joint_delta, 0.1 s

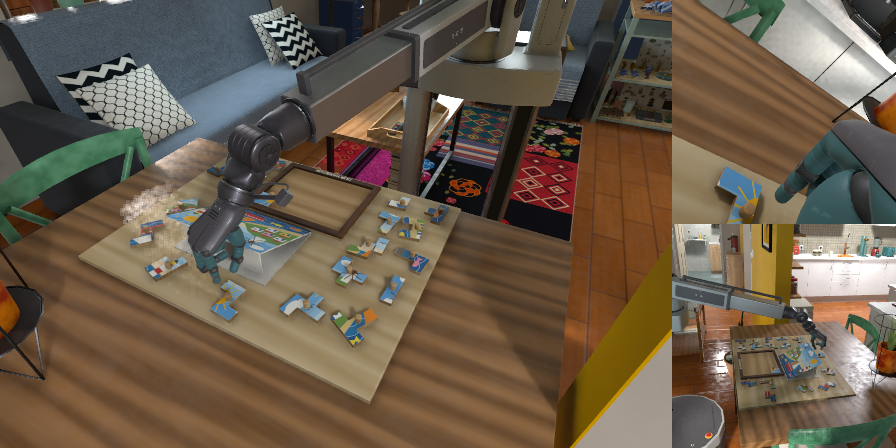R joints 21 80 267 1 -43 -1, 852 -291 77, 0 0 -100, 94 -34 0, 7, tips 15 30 122, 15 66 123, 6 36 87, -9 31 78, -19 32 70. Torso joints 702. Base. Camera 1240 93 596, -72 -31 -63, -39 92 0

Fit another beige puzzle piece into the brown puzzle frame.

R500492501501509499501t500500500i500500500r500500500l500500500 B500500500
